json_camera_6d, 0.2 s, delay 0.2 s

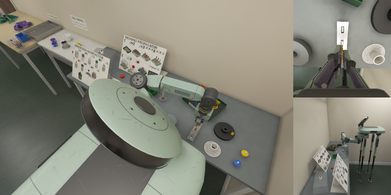R 312 152 918, 5 63 78, 83 41 -38, 3. Base. Camera 1736, -5 -63 -78
{"arm": {"position": [0.312, 0.152, 0.918], "rotation": [0.555, -0.663, 0.502, 0.830, 0.409, -0.379], "gripper": 0.003}, "base": [0.000, 0.000, 0.000]}

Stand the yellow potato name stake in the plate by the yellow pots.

{"arm": {"position": [0.353, 0.103, 0.876], "rotation": [0.364, -0.735, 0.572, 0.930, 0.255, -0.264], "gripper": 0.000}, "base": [0.000, 0.000, 0.000]}
